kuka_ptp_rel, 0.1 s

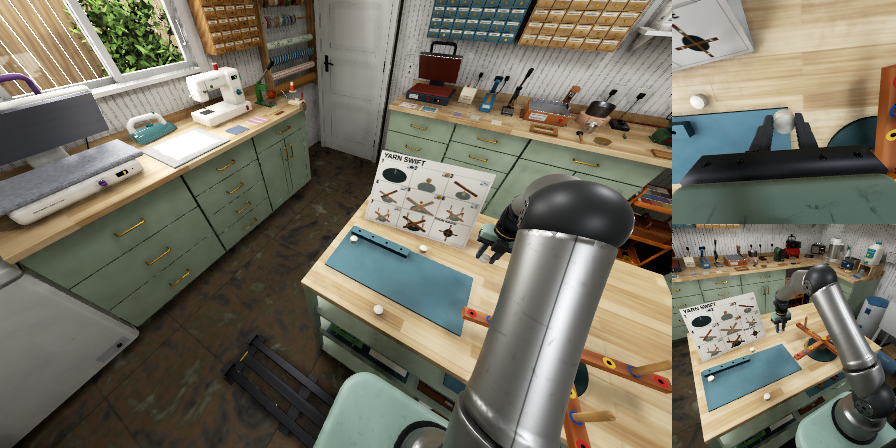R joints -9 42 -17 88 15 52 -11, 622 -27 109, 0 0 -100, -3 -100 0, 30. Torso joints 585. Base. Camera 2 190 727, 59 34 -73, 50 -87 0

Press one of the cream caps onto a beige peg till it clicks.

PTP_REL {A1 1.70, A2 -1.08, A3 -0.26, A4 -0.45, A5 -0.38, A6 1.49, A7 -1.59}
GRIP(20.3)
